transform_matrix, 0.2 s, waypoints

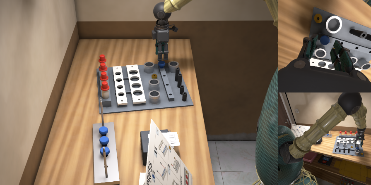R 727 -479 104, 0 0 -100, -49 87 1, 51. Base. Camera 200 1129 1088, 31 -75 -59, -93 -37 -2
matrix: -0.874 -0.485 -0.004 0.727 -0.485 0.874 0.004 -0.479 0.002 0.005 -1.000 0.104; gripper: 0.051
base: 0.000 0.000 0.000

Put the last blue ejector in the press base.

matrix: -0.874 -0.485 0.000 0.726 -0.485 0.874 0.003 -0.479 -0.001 0.002 -1.000 0.098
